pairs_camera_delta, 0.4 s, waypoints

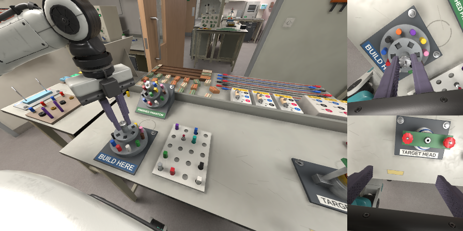R 399 97 157, 0 73 68, 93 25 -27, 128. L -165 25 372, 0 73 68, 69 -49 53, 23. Base. Head 21 43. Camera 381, 0 -73 -68

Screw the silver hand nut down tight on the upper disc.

R: position x=-1 y=+0 z=+0 | L: position x=+1 y=+0 z=+0 rotation rx=+0.4 ry=+37.1 rz=+34.8 grip=-7 | base forward=+0 left=+0 turn_left=+0.0 | head pan=+0.3 tilt=-0.1
